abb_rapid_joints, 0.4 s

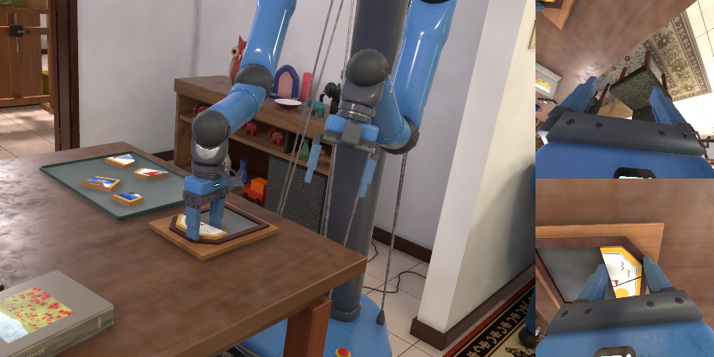R joints -22 32 57 0 -89 111, 584 -16 36, 0 0 -100, 100 1 0, 63. L joints 4 11 119 0 -110 26, 524 249 203, 34 3 -94, -48 87 -15, 94. Torso joints 688. Base. Camera 1420 685 558, -78 -52 -34, -58 81 10
T_ROB_R: MoveAbsJ [-21.6,32.4,57.0,0.1,-89.4,111.0], vmax, fine, tool0;
T_ROB_R: g_MoveTo 62.8;
T_ROB_L: MoveAbsJ [4.3,10.7,119.4,-0.1,-110.4,25.8], vmax, fine, tool0;
T_ROB_L: g_MoveTo 94.0;
Set_torso [687.5];
Set_base [0.0,0.0,0.0];

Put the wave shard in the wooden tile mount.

T_ROB_R: MoveAbsJ [-21.5,32.1,58.0,0.1,-90.2,110.9], vmax, fine, tool0;
T_ROB_R: g_MoveTo 62.9;
Set_base [0.1,0.0,0.0];
